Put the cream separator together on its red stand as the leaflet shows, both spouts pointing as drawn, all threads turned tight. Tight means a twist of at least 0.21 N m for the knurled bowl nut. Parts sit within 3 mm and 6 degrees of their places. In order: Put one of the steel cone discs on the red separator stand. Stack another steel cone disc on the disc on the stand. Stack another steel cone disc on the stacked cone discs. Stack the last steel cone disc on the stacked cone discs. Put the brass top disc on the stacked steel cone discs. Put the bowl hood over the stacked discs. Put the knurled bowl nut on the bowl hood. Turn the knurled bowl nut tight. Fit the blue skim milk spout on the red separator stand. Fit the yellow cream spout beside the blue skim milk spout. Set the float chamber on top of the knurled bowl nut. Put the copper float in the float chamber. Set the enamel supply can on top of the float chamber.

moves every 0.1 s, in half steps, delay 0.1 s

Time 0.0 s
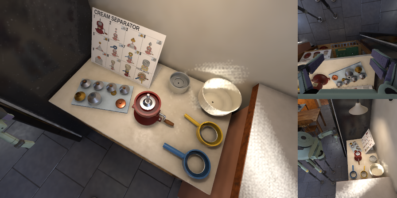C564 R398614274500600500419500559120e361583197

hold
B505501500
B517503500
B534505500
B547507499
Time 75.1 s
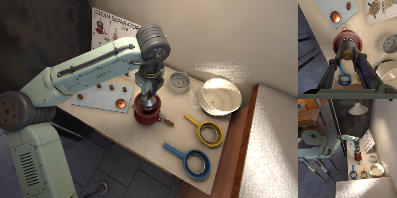C564 R503617313500600500576500565029e424584282

R501500498498612499500e500506503
R501500498498612499500e498498499
R501500498500612500500e500500500
R501500498500612500500e500494497
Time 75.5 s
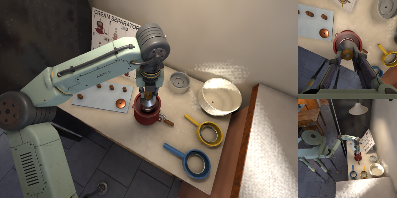C564 R503617313500600500600500492029e424584282

R501500498500612500500e500500500
R501500498500612500500e504510505
R501500498499602502500
R501500498499570502500
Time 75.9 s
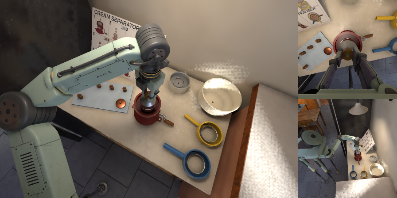C564 R504617313500600501572500431029e423585282

R500500497500528500500
hold
hold
R500500497499500502510
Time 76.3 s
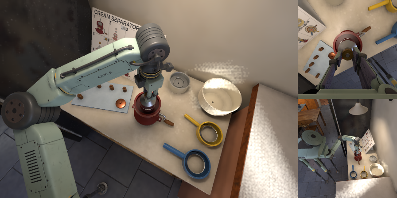C564 R504617313500600501547500412029e424588284

R500500497499500502509e500492497
R501500498
hold
R500500500500492500500
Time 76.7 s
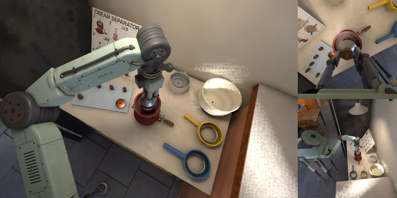C564 R504617313499600500547500412038e424587283

R500500500500456500500
R500500500501416498500e494476488
R500500500501392498500
R498500499500388500500e491464481
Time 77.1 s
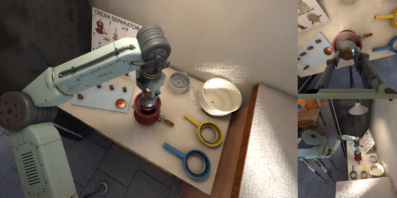C564 R504617313500600500577500436038e424585283

R500500500500388500500e496462482
R500500500500388500500e497460480
R498500499500388500500
R498500499500388500500e499490494
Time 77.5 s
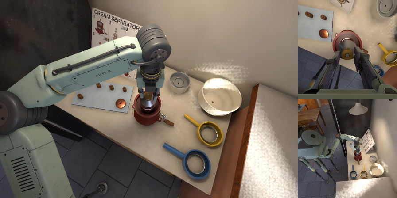C564 R504617313500600500600500500038e423578279

R500500500500388500500
R501500498498388499500e500502500
R500498500500388500500
R500500500500390500500e499504502
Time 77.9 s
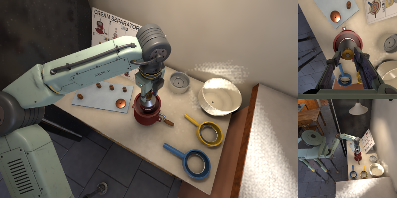C564 R504617312500600499563501578038e423575278

R500498500500390500500
R501502498500390500500e499508504
R500500500500390500500
R502500501500390500500e499508504
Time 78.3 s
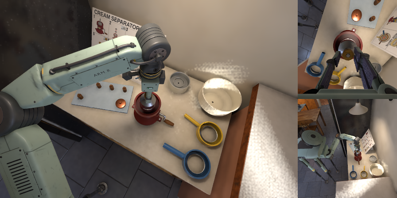C564 R504617312500600500490500599038e423575277

R502498501500390500500
R502500501500390500500e500506503
R500500500500388500500
R500502500500390500500e499508504
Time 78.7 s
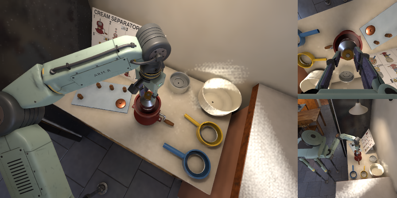C564 R504617313500600500423500564038e423575278

R500500500500388500500
R500500500500388500500e499508504
R500500500500388500500
R500500500500388500500e500508503
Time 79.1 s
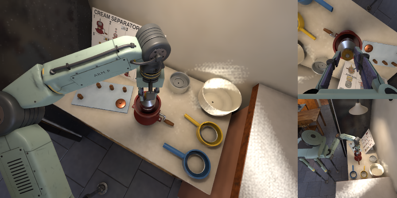C564 R504617313500600500400500500038e423576278

R499500502500388500500
R500500500500394500500e500496497
R500500500500430500500
R500500500
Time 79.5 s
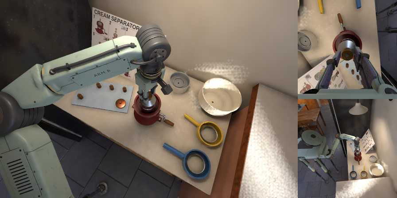C564 R504617313500600500428500430038e423575277

hold
R500500500500500500462
R500500500
hold
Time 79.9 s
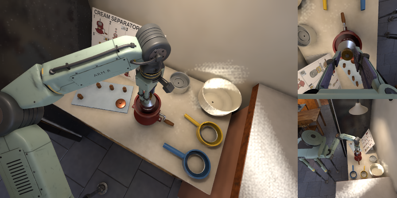C564 R504617313500600500438500422037e423575277

hold
hold
hold
hold
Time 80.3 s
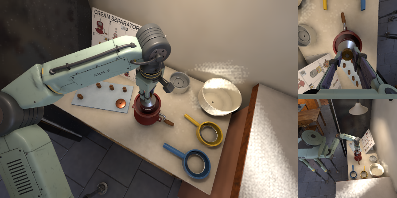C564 R504617313500600500438500422029e423575277

hold
R500500500500508500500
R500500500500544500500
R500500500500584500500
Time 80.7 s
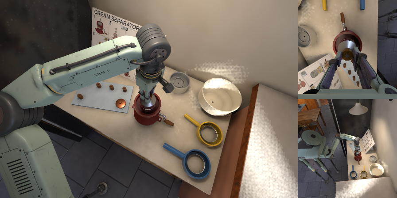C564 R504617313500600500434500425029e423575277

R500500500500606500500e501538518
R500500500500610500500
R501500498500612500500e505534516
R501500498500612500500e502514507
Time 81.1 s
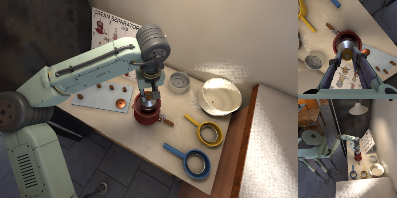C564 R504617313500600500401500489029e423582281

R501500498500610500500e502500501
R501500498500612500500e502500501
R501500498500614500500e500498500
R501500498500612500500e503502502
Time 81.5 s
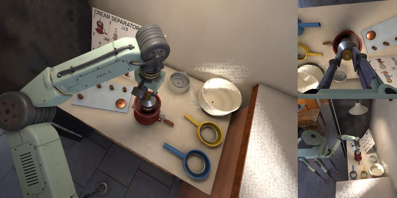C564 R503617313500600500422500563029e423584282

R502500497500610500500e500494497
R502500497500610500500e502502501
R502500497500610500500e501496498
R502500497500610500500e500500500
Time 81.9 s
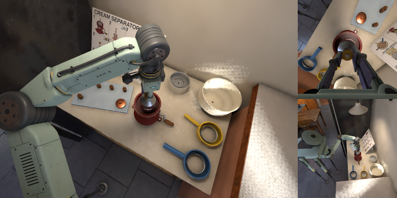C564 R503617313500600500489500599029e423584282

R502500497500610500500e502500501
R502500497500610500500e500494497
R501500496500612500500e502502501
R501500496500614500500e500494497
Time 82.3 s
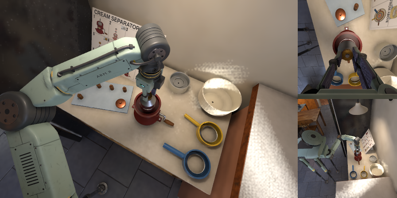C564 R503617313500600500562500578029e423584282

R501500496500612500500e500500500
R501500496500610500500e502506504
R501500496499610502500e500500500
R501500496499610502500e502502501
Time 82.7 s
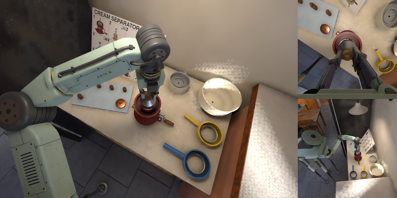C564 R504617313500600501599500511029e424585282

R501500496499612502500e500494497
R500500497499610502500e500500500
R500500497499612502500e501514506
R500500497499604502500
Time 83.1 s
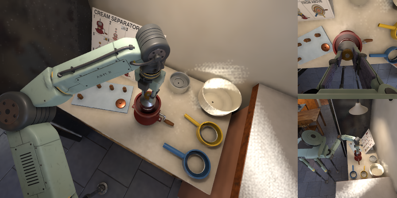C564 R504617313500600500579500438029e423585282

R500500497499570502500e504516508
hold
hold
hold
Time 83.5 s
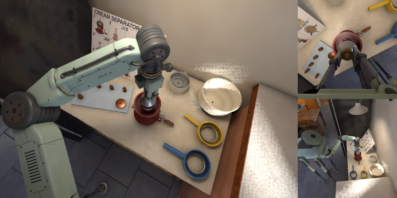C564 R504617313500600500548500412029e424588284

R500500497500500500510
R500500497500500500509
hold
hold
R500500500499476502500
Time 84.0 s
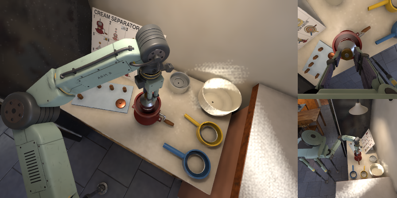C564 R504617313500600500547500412038e424588284

R500500500499434502500e499480492
R500500500500402500500
R497500500500390500500e492468484
R498500499500390500500
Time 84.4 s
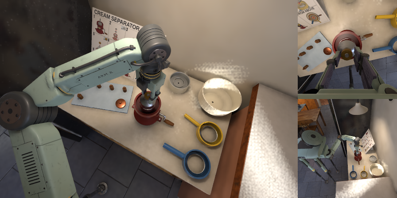C564 R504618313500600500577500437038e424585282

R500500500500390500500e496462482
R501500498500388500500
R498498499500390500500e497464480
R500500500500388500500e499486492
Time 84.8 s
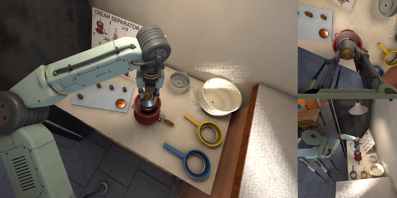C564 R504618313500600500600500509038e423578279

R500500500500390500500
R500500500500388500500e500506503
R500498500500388500500
R501500498500390500500e499508504
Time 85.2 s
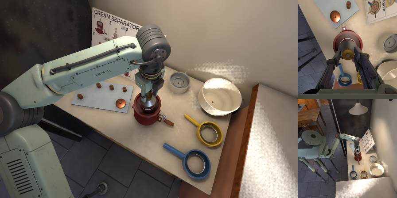C564 R504617313500600500563500578038e423575278

R500500500500390500500
R500502500500388500500e499508504
R500500500500388500500
R503500500500390500500e502506504
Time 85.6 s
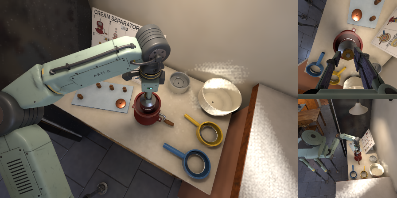C564 R504617312500600500489500599038e422576278

R500498500500390500500
R502500501500388500500e500502500
R500500500500388500500
R502500501500390500500e500504503
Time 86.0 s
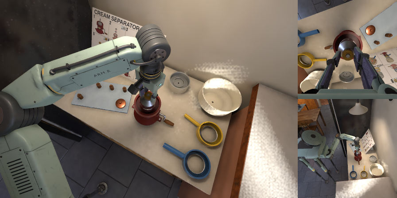C564 R504617313500600500423500563038e423575278

R499500502500388500500
R500502500498390499500e499508504
R500500500500390500500
R500500500500390500500e500508503
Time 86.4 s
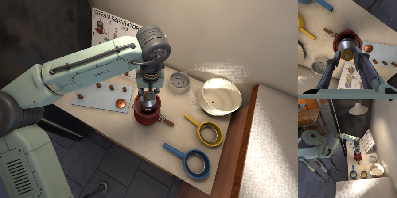C564 R504617313500600500401500490038e423575278

R499498502500388500500
R500500500500414500500
R500500500500454500500
hold
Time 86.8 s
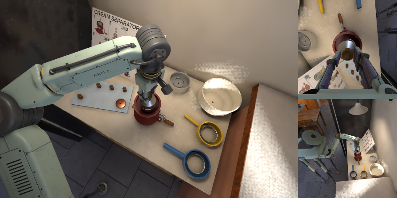C564 R504617313500600500433500426038e423574277

hold
R500500500500500500462
hold
hold
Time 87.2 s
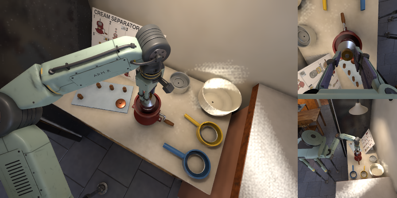C564 R504618313500600500437500422038e423574277

hold
hold
hold
hold
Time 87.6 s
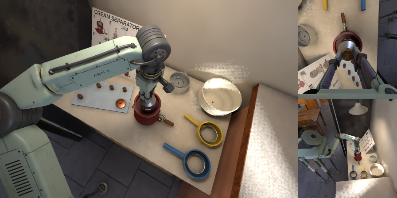C564 R504618313500600500437500422030e423574277

hold
R498500499500524500500
R498500499500566500500
R500500497500600500500
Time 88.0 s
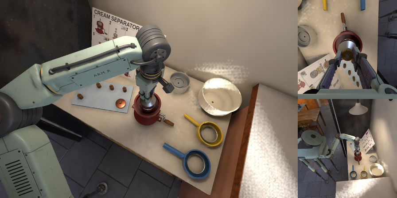C564 R504618313500600500434501425029e423575277

R500500497500610500500e503536520
R500500497500614500500
R500500497500612500500
R501500498500612500500e502512507
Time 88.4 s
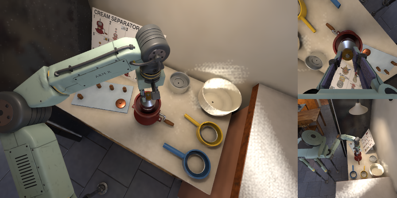C564 R504618313501600500401501489029e423582281

R501500498500614500500e502500501
R501500498500614500500e501496498
R501500498500614500500e503498500
R501500498500614500500e503504502
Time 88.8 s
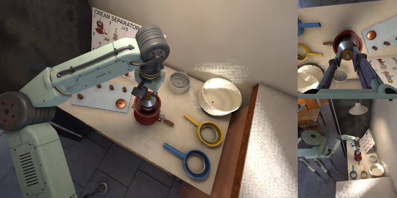C564 R504618313500600500416501555029e423584282

R501500498500612500500e500498500
R501500498500614500500e500506503
R502500497500612500500e500494497
R502500497500612500500e500500500
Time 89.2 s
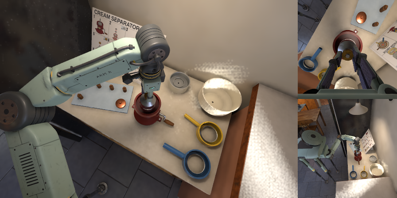C564 R503618313500600499491501600029e423584282

R502500497500614500500e500500500
R502500497500614500500e500500500
R502500497500614500500e500508503
R502500497498614499500e500502500
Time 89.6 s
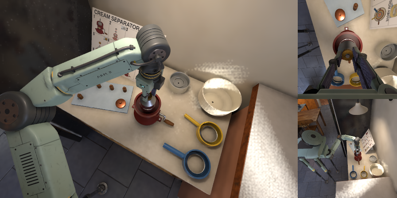C564 R503618313499600500564500577029e423584282

R502500497498612499500e500500500
R502500497498602499500e500506503
R501500496498588499500e498496499
R501500496498572499500e500494497
